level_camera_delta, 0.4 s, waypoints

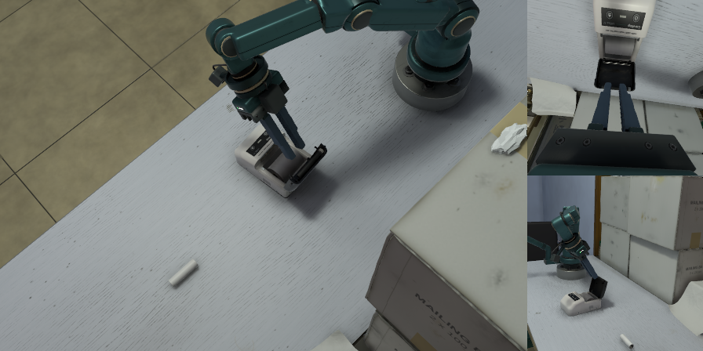R -11 893 466, 41 84 -36, 65 1 76, 15. Camera 1771, -6 91 42, 100 7 0

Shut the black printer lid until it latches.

R541514466499500496485
